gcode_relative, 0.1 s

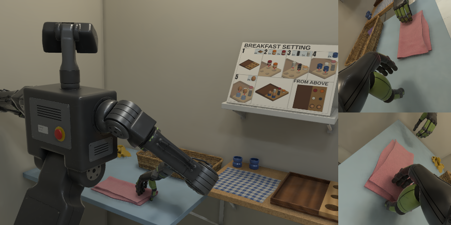R 355 -62 19, 0 13 -99, -2 99 13, 46, tips 16 17 124, 21 77 125, 4 77 125, -13 78 121, -28 80 109. L 356 315 88, 4 -8 -100, -44 89 -9, 46, tips 15 -16 124, 21 -77 125, 4 -77 125, -12 -78 121, -28 -79 110. Base. Camera -708 -872 707, 81 53 -23, 55 -83 2

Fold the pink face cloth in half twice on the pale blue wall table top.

T1 G91 G1 X0.0 Y0.0 Z0.0 A0.0 B0.0 C0.0 S45.3
